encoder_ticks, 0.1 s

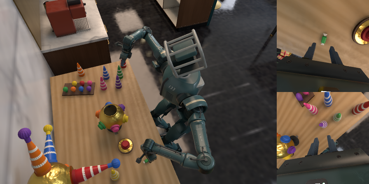R joints 118 86 -86 130 -78 103 -99, 335 -342 271, 26 0 -97, -56 -81 -15, 29. L joints 105 76 -115 121 88 -80 58, 366 335 82, 0 0 -100, 25 -97 0, 46. Torso joints 333. Base. Camera 530 688 1334, -17 -56 -81, -95 30 -1
3387,3021,1072,3526,1158,3215,923,29,3248,2915,741,3421,3052,1141,2712,46,333,0,0,2048

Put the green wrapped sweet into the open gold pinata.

3387,3019,1072,3525,1158,3215,923,29,3230,2904,735,3406,3049,1159,2707,46,333,0,0,2048
